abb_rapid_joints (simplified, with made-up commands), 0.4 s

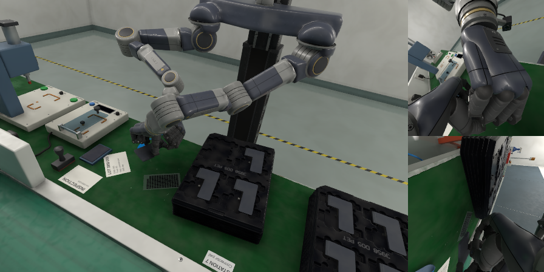R joints 57 81 -112 119 14 -38 -2, 509 -130 69, 80 -21 -56, 18 98 -12, 0, tips 18 38 106, 20 52 108, 7 44 68, -10 42 60, -21 41 55. L joints -39 70 37 35 4 -96 -92, 522 -168 50, 7 -5 -100, 42 91 -1, 19, tips 17 -23 107, 17 -69 108, 6 -45 63, -10 -43 56, -22 -41 51. Torso joints 447. Camera 992 221 563, -74 -31 -60, -44 89 9
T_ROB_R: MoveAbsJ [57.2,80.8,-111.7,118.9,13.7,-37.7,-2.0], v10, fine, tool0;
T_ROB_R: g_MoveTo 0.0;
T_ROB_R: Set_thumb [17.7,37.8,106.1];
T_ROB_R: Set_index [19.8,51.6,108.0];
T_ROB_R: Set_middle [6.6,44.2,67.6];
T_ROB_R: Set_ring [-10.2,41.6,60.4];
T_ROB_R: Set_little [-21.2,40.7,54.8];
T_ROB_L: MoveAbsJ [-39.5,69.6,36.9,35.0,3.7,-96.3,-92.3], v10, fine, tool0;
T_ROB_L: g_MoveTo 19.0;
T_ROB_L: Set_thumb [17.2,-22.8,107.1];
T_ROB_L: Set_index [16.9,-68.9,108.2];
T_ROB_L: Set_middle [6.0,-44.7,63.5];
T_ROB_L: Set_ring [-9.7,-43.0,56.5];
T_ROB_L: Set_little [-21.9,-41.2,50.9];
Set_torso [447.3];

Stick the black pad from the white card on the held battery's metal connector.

T_ROB_R: MoveAbsJ [57.1,81.0,-111.5,119.0,14.0,-37.8,-2.0], v10, fine, tool0;
T_ROB_R: Set_thumb [18.2,39.9,105.0];
T_ROB_R: Set_index [20.1,49.1,106.5];
T_ROB_R: Set_middle [6.7,44.2,67.0];
T_ROB_R: Set_ring [-10.3,41.6,60.3];
T_ROB_R: Set_little [-20.7,40.7,54.9];
T_ROB_L: MoveAbsJ [-41.7,68.6,39.6,39.8,1.5,-99.2,-92.5], v50, fine, tool0;
T_ROB_L: g_MoveTo 4.2;
T_ROB_L: Set_thumb [17.0,-30.4,104.1];
T_ROB_L: Set_index [18.0,-60.8,105.1];
T_ROB_L: Set_middle [6.0,-45.0,64.0];
T_ROB_L: Set_ring [-9.8,-43.1,56.3];
T_ROB_L: Set_little [-21.6,-41.2,50.8];
Set_torso [445.9];
